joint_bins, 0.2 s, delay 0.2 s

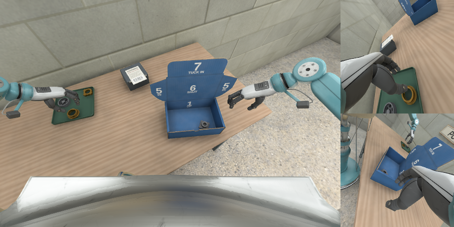R joints 31 57 -29 98 94 -75 -61, 424 -294 123, 0 2 -100, 17 98 2, 60, tips 15 10 124, 21 84 126, 4 85 125. L joints 39 74 -53 79 118 -49 -67, 448 450 88, 2 -3 -100, -65 76 -3, 46, tips 15 -16 125, 21 -77 126, 4 -77 125. Torso joints 355. Base. Head 0 60. Camera 119 0 594, 50 0 -87, 0 -100 0

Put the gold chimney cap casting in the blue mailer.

128 128 128 128 128 128 128 159 128 128 128 128 128 128 128 128 128 129 126 129 121 128 125 124 123 128 128 128 128 128 128 128 128 128 128 128 128 128 128 128
